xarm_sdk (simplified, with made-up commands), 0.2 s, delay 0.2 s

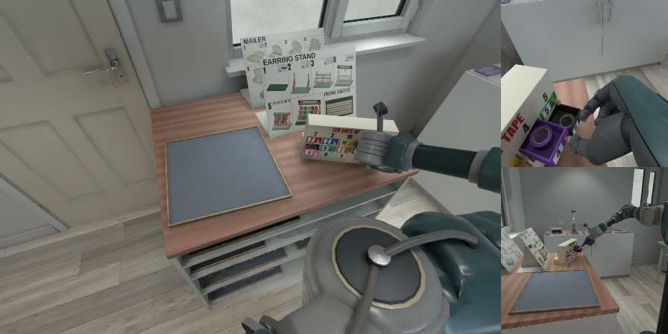R 107 -693 941, 34 -54 -77, -85 -53 0, 13, tips 15 27 124, 15 67 125, 7 43 74, -10 40 66, -22 39 59. Base. Head -50 48. Camera 100 -66 1423, 43 -51 -74, -77 -64 0
arm.set_servo_cartesian([106.8, -692.5, 941.2, -179.7, -40.0, -58.2])
arm.set_gripper_position(116)
arm.move_thumb(14.9, 26.9, 124.1)
arm.move_index(15.3, 66.7, 125.3)
arm.move_middle(6.7, 43.4, 73.6)
arm.move_ring(-10.0, 40.3, 65.8)
arm.move_little(-21.5, 39.0, 59.3)
base.move(0.0, 0.0, 0.0)
head.move(-50.0, 47.7)

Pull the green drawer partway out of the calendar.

arm.set_servo_cartesian([93.9, -736.5, 938.1, -179.7, -40.0, -58.2])
arm.set_gripper_position(117)
arm.move_thumb(15.0, 26.7, 124.4)
arm.move_index(15.1, 66.7, 125.6)
arm.move_middle(6.6, 43.7, 73.0)
arm.move_ring(-10.1, 40.3, 65.7)
arm.move_little(-21.2, 39.1, 59.0)
base.move(0.0, -0.2, 0.0)
